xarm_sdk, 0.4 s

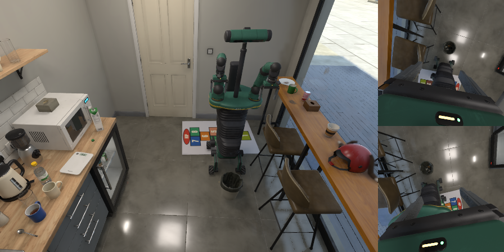R 378 -245 1307, 0 0 -100, 0 -100 0, 110. L 503 141 1317, 0 0 -100, 0 -100 0, 110. Base. Camera 1943 -497 2176, -78 0 -63, 0 100 0
right.set_servo_cartesian([378.4, -245.0, 1307.2, -180.0, 0.1, 0.0])
right.set_gripper_position(850)
left.set_servo_cartesian([503.2, 140.9, 1316.8, -179.9, 0.3, 0.0])
left.set_gripper_position(850)
base.move(0.0, 0.0, 0.0)

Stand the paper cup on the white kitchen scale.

right.set_servo_cartesian([377.7, -245.5, 1307.3, -180.0, 0.1, 0.0])
left.set_servo_cartesian([502.6, 140.4, 1317.3, -180.0, 0.2, 0.0])
base.move(37.0, 18.0, -7.1)
